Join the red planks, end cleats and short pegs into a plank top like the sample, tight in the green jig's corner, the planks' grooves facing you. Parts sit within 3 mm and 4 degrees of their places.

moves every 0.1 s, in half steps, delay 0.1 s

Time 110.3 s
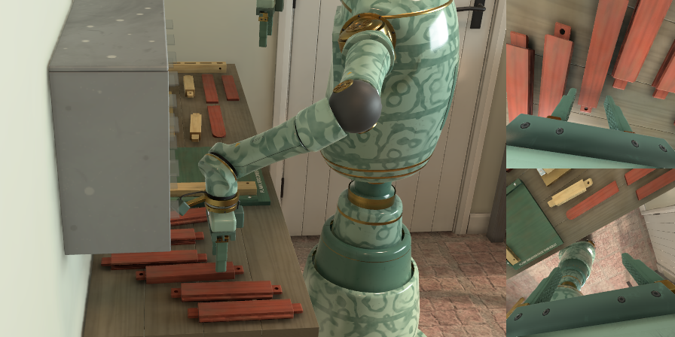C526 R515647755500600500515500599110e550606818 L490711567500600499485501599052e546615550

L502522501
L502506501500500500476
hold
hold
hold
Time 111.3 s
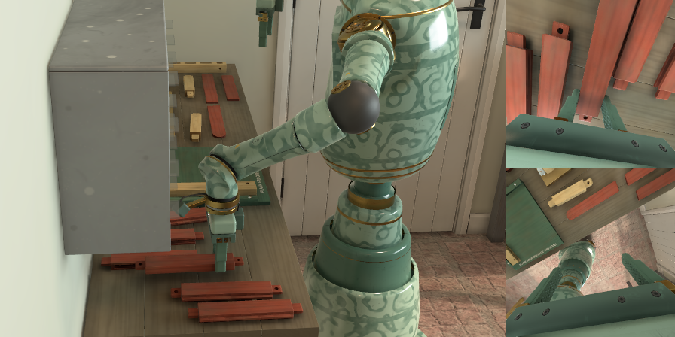C526 R515647755500600500515500599110e550606818 L489708570500600499490501600039e546615550

L477470609500550500500
L475490627500556500500
L473502633501558498500e415528531
L473502633501560498500e407526540
L473500633502560501500
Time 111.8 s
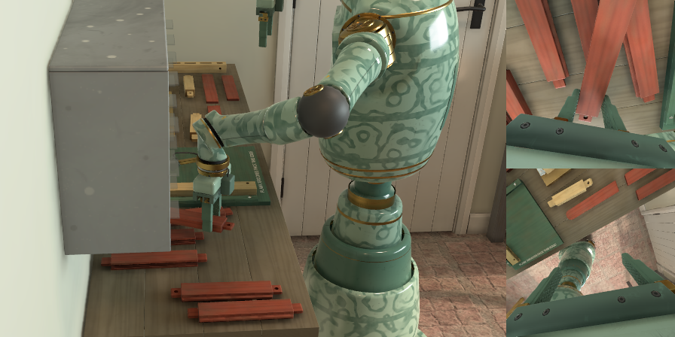C526 R514647755500600500515500599110e550606818 L483705599500600499535501594039e534619554

L475500634502560501500
L473498633502560501500
L473500633500560500500
L473500633502560501500
L473498633502560501500
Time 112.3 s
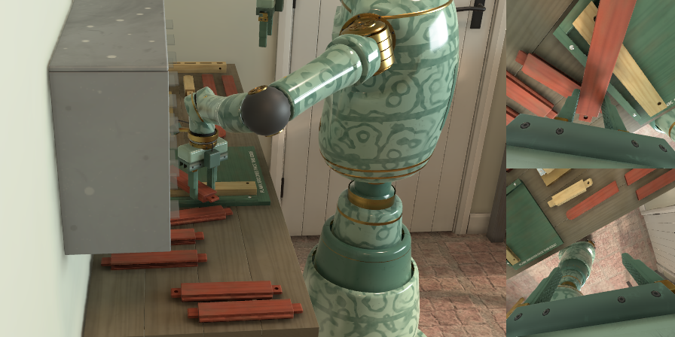C526 R514647755500600500515500599110e550606818 L476705635500600499580501561039e509627572

L474498631502558501500
L476500625502556501500
L479500601502546501500
L485500574502532501500e473502566
L492498538502516501500
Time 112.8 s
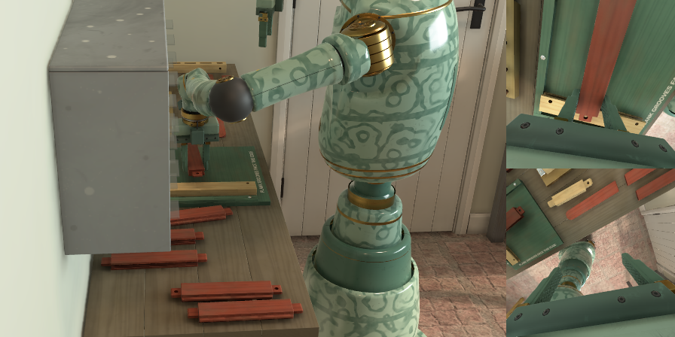C526 R514647756500600500515500599110e550606818 L470706666500600499599500516039e493632598

L498498511
hold
hold
hold
L503520499
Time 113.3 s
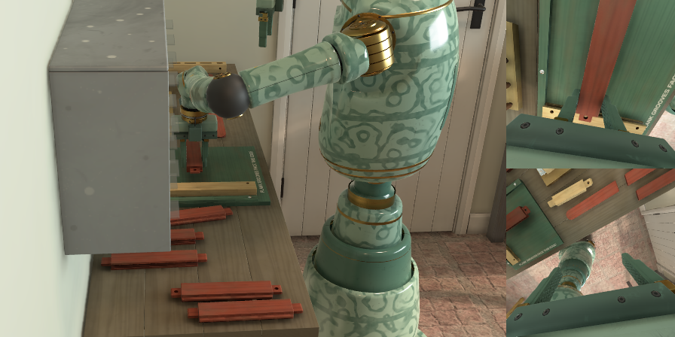C526 R514647755500600500515500599110e550606818 L469706669500600500599500512039e491632603

L501540498499500502500
L499544490
L497532479
L497518467
L498506458
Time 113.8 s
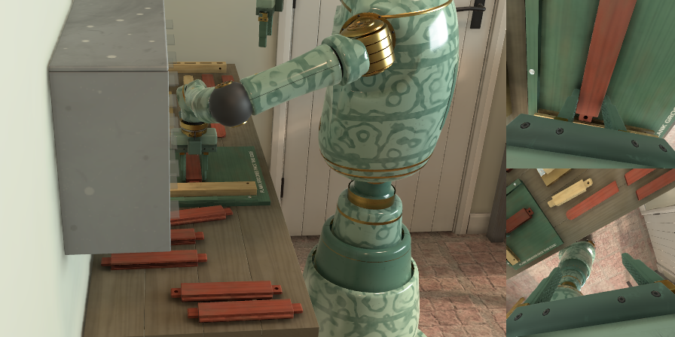C526 R514647756500600500515500599110e550606818 L469714666499600500599501512040e493636603

L493506455
L486506460
L469504470
L455504480
L448504488
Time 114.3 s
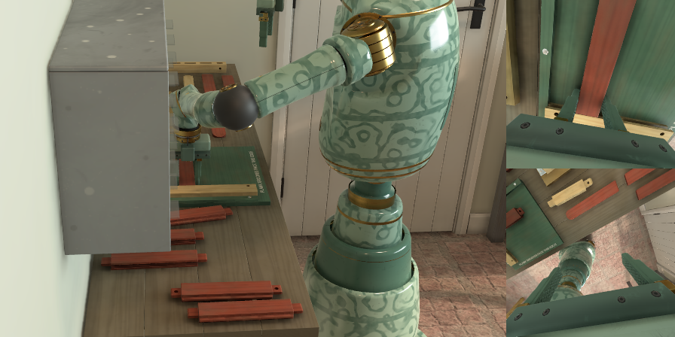C526 R515647755499600500515500599110e550606818 L464714658500600500599500512040e495636596

L455504492
L472504496
hold
hold
hold
L499504497499500502510
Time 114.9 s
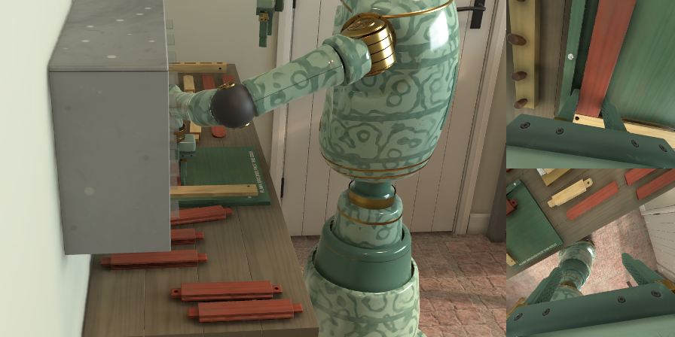C526 R515647755499600500515500599110e550606818 L457714657500600500599500512039e494636599

L499504497499500502506
hold
hold
L500486500
L500460500
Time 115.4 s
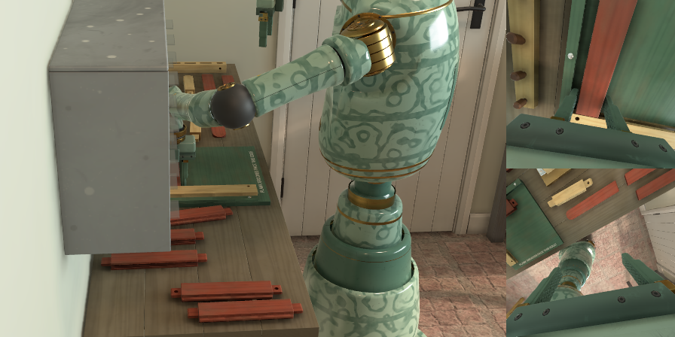C526 R514647755500600500515500599110e550606818 L457714656499600499599501512045e494635599

L503448492500496500500
L511458476500490500500
L525476447501482498505
L540488414501470498500
L548494390500460500503
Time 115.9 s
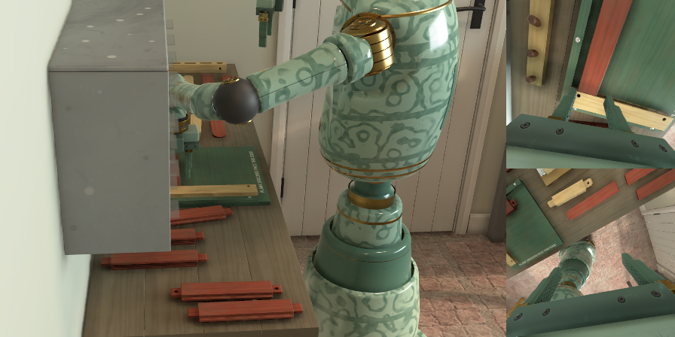C526 R514647756500600500515500599110e550606818 L460705648499600500598501522050e496630592

L553496382498456499500
L553498382499456497500
L553500382501456498500
L552502384501456498500
L553502382500456500500
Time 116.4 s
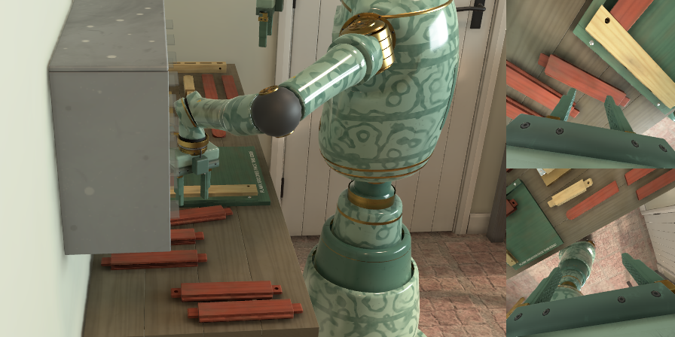C526 R514647755500600500515500599110e550606818 L473704617499600500581501558054e514625567

L552502384498458499500
L553504382499456497500
L550504382501458498500
L550504382500458500500
L550504382500456500500
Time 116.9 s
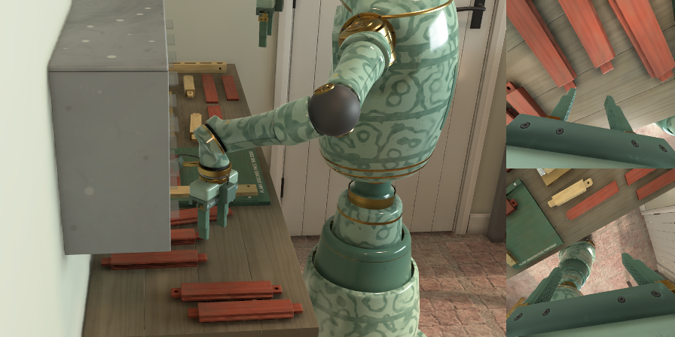C526 R514647755500600500515500599110e550606818 L487705586500600500552500585054e538618553

L552504384500456500500
L552504384500458500500e567474489
L550504382500458500500e557484494
L549504384500458500500
L551504385498456499500
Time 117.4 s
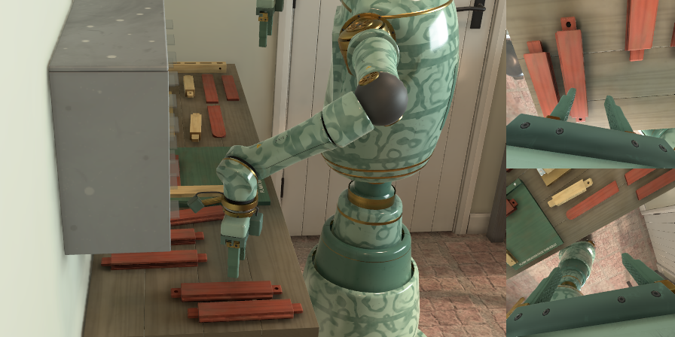C526 R514647755500600500515500599110e550606818 L500706555500600501515500599054e557610548

L547504399498462499500
L534502422500472500500
L522500452500484500500
L509500479
L502500497498498499500
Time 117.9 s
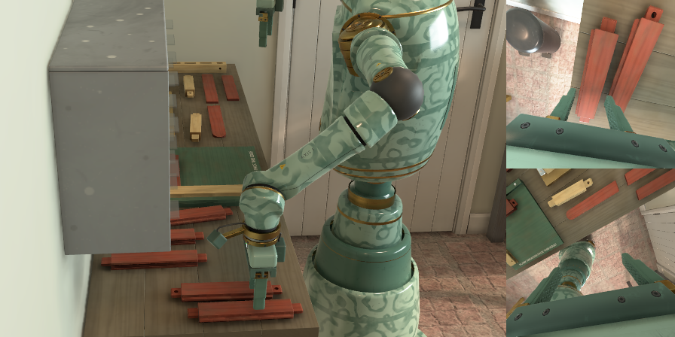C526 R515647755500600500515500599110e550606818 L509707534500600501489499599054e564608548

hold
hold
hold
L498518503
L498538503497500501500
